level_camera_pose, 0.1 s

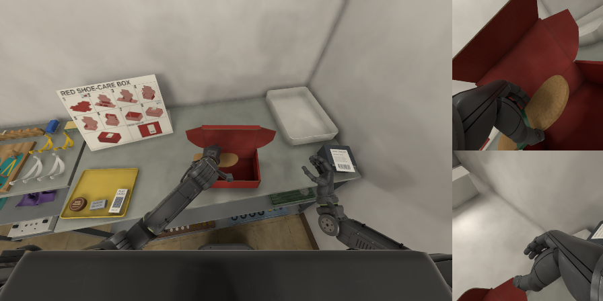R 291 498 281, -71 -22 67, 70 -22 67, 40, tips 12 13 105, 17 66 105, 3 66 105, -11 66 102, -23 67 92. L -36 576 347, 3 96 28, -14 28 -95, 51, tips 12 -7 104, 18 -70 106, 3 -69 105, -10 -65 102, -23 -66 92. Base. Head 0 56. Camera 712, 0 83 56, 100 0 0
R573625320429478567570478567040t500500500i500500500m500500500r500500500l500500500 L491644337503596528486528405051t500500500i500500500m500500500r500500500l500500500 B500500500 E500500

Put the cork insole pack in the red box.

R573625320429478567570478568040 L506647337503596528486528405036t501483498i500509500m500505499r499500500 E501500
